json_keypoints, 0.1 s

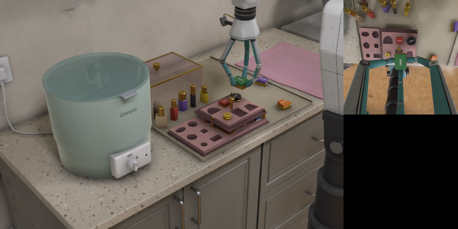R 382 -102 162, 0 0 -100, -60 -80 0, 32, tips 0 -25 199, 21 11 199, -17 10 199. Base. Camera -387 1062 879, 58 -63 -51, -75 -66 -4
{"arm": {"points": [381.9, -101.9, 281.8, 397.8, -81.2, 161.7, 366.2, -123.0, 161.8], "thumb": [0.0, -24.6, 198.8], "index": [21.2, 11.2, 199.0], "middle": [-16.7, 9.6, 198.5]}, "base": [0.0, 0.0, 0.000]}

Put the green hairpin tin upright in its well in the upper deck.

{"arm": {"points": [373.7, -92.8, 238.8, 384.5, -77.8, 118.7, 361.6, -107.4, 118.8], "thumb": [1.0, -14.0, 196.2], "index": [6.9, -1.7, 193.3], "middle": [-12.2, 7.3, 197.2]}, "base": [0.1, -0.1, 0.000]}
